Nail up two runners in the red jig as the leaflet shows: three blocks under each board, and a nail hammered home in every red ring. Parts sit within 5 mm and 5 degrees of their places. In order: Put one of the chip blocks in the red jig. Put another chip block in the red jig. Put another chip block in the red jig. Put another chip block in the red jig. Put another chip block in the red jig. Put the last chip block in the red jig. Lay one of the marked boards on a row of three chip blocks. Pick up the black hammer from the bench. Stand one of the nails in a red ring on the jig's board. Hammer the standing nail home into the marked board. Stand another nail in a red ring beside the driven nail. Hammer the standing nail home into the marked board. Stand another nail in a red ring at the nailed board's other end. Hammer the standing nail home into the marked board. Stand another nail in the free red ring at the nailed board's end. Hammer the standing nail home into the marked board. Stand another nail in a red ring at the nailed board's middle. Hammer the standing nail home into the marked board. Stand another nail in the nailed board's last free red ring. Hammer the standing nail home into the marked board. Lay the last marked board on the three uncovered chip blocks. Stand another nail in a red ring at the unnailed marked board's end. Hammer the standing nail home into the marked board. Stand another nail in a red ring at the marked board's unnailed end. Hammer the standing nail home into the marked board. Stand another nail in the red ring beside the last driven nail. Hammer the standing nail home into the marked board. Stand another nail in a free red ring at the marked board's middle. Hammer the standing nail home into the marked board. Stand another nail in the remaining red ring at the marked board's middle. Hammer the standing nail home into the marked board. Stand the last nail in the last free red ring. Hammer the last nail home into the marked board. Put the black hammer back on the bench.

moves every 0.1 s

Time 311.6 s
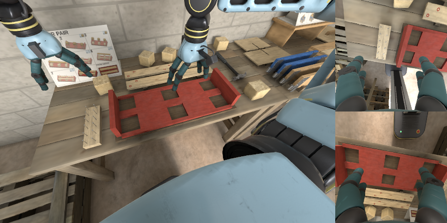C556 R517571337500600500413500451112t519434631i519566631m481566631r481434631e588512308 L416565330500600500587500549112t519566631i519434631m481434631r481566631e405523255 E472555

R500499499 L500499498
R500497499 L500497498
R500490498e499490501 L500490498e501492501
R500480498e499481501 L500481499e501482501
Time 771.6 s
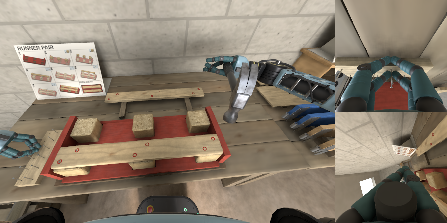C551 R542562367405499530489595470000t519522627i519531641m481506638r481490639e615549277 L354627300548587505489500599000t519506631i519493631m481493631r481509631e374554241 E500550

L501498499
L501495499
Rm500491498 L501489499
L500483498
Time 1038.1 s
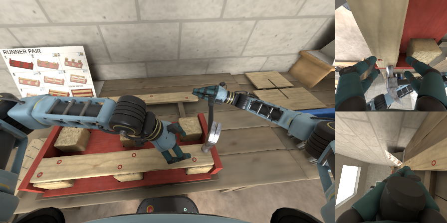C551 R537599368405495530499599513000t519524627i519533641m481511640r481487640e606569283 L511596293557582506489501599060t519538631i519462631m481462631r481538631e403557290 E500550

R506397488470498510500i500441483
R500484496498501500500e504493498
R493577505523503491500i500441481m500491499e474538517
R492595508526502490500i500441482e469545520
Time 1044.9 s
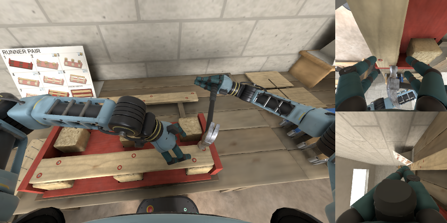C551 R537583369405488530489599506000t519522627i519531641m481515641r481489640e610562280 L511596292557582506489501599060t519538631i519462631m481462631r481538631e403557290 E500550

R495557503516502494500i500450486m500493499e478529514
R493602509528503489500i500447485m500495499e465549523
R495564506518502494500i500444484
R501461497488500504500i500442482
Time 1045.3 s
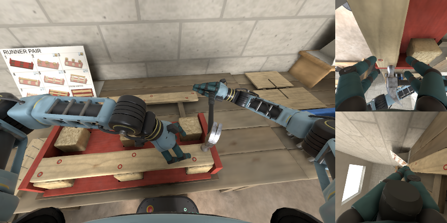C551 R536595370405487529493598518000t519523627i519533641m481512640r481489640e604570285 L511596293557582506489501599060t519538631i519462631m481462631r481538631e403557290 E500550

R505384487464498512500i500440481m500499500e536444477
R504428490480499507500e522467486
R496539501512502495500i500445484m500495499e484521512
R493602508528503488500i500448486m500491498e465550523
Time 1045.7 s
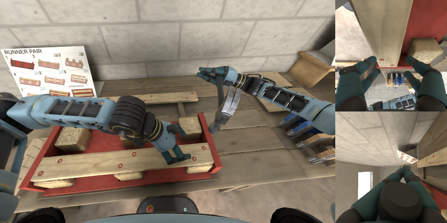C551 R538576370406487531487599501000t519523627i519532641m481514640r481488640e611562283 L511595293557582507489500599060t519538631i519462631m481462631r481538631e403557293 E500550

R494579508i500445484m500497499e472538516
R501482499494500502500i500443483m500501500e507490496
R506391488466498511500i500441481m500501500e534446480
R505411488475498509500
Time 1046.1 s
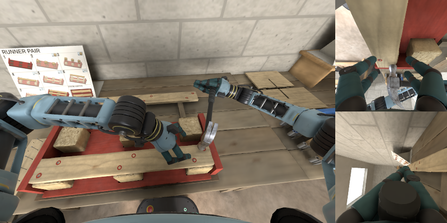C551 R537588370405488530491599510000t519523627i519532641m481511640r481489640e609563281 L511596292557582506489501599060t519538631i519462631m481462631r481538631e403556290 E500550

R498518498507501498500i500441480m500498500
R492594507527503489500i500453488m500492499
R493586509525502491500i500450487
R499502501500501500500i500447486m500497500e499500503
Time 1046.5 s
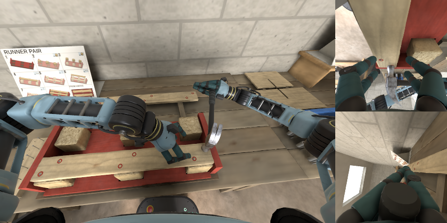C551 R536594371405488529493598518000t519524627i519533641m481511640r481489640e604570285 L511596293557582506489501599060t519538631i519462631m481462631r481538631e403557291 E500550

R505406490471498510500i500444484e530452483
R506398487470498510500i500441482
R500494496499501500500
R493585506524503490500i500441481m500491498e469543521
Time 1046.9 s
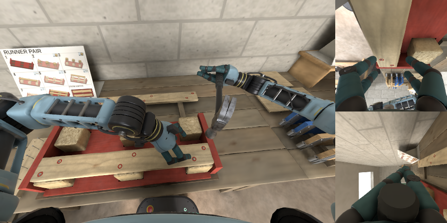C551 R538572369406487531486599498000t519523627i519532641m481514640r481489640e612560282 L511595293557582506489500599060t519538631i519462631m481462631r481538631e403557292 E500550

R493595510527503490500m500495499e465547523
R497525503507501497500i500440480m500499500e491512506
R504423493476499508500i500441481e526461485
R506388487466498511500i500440480e535447477
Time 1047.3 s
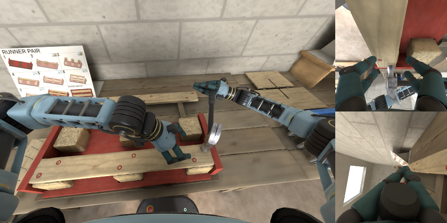C551 R537587370405488529490599510000t519523627i519532641m481511640r481489640e607566283 L511596292557582506489501599060t519538631i519462631m481462631r481538631e403556290 E500550

R501467494491500503500i500441481m500502500e509486495
R494570504520502492500i500441480e474536516
R493601509528503489500i500442481m500496499e464550524
R496553505515502495500i500441480e480527512
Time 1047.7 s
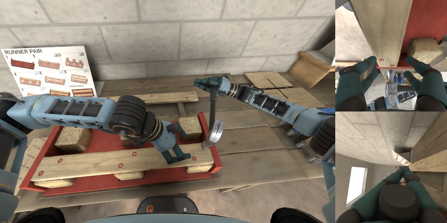C551 R537591371405488529492598516000t519522627i519531641m481513640r481489640e605569286 L511596293557582506489500599060t519538631i519462631m481462631r481538631e403557291 E500550

R502451495484500505500i500441481m500497499e518474491
R506383487464498512500i500441480e536445478
R503436491482499506500i500441481e519472489
R496545502514501495500i500442480m500492499e481525512
